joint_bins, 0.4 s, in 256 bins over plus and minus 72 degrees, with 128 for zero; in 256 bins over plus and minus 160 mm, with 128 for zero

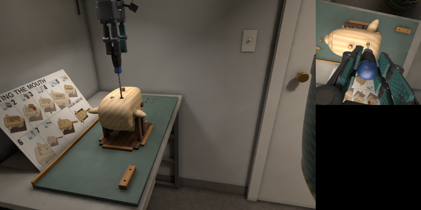R joints 127 48 52 109 -70 -75 -133, 706 -255 1220, 0 -1 -100, -6 100 -1, 31. Torso joints 815. Base. Camera 293 341 1329, 37 -83 -42, -92 -39 -4

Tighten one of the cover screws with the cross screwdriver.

133 124 121 128 132 132 202 0 127 128 128 128
